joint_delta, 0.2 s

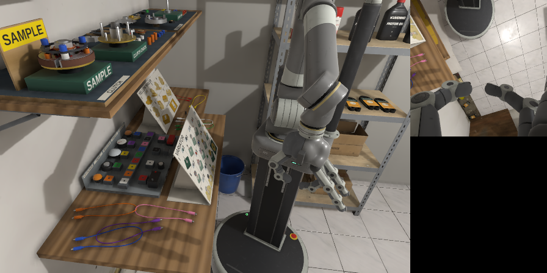R joints -18 -6 2 124 -20 73 -90, 407 126 1205, -1 0 -100, 0 100 0, 22, tips 0 -24 157, 30 125 157, 0 21 160, -30 125 157. Torso joints 860. Base. Camera 991 172 1714, -71 -42 -56, -52 85 2

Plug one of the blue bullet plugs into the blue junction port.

R499499502502500498504501t500500500i500500500m500500499r500500500 B503500496
